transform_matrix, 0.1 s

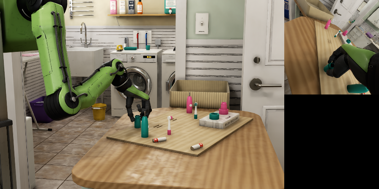R 387 -273 908, 0 0 -100, 90 -44 0, 21, tips 15 26 124, 24 61 125, 7 63 125, -10 41 66. Base. Camera -711 -1299 1292, 72 66 -19, 67 -74 -1
matrix: 0.435 0.900 0.001 0.387 0.900 -0.435 0.001 -0.273 0.001 0.001 -1.000 0.908; gripper: 0.021; thumb: 0.015 0.026 0.124; index: 0.024 0.061 0.125; middle: 0.007 0.063 0.125; ring: -0.010 0.041 0.066
base: 0.000 0.000 0.000

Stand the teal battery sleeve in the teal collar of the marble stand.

matrix: 0.435 0.900 0.001 0.387 0.900 -0.435 0.002 -0.273 0.002 0.000 -1.000 0.908; gripper: 0.003; thumb: 0.016 0.043 0.120; index: 0.023 0.056 0.124; middle: 0.006 0.053 0.123; ring: -0.010 0.041 0.064
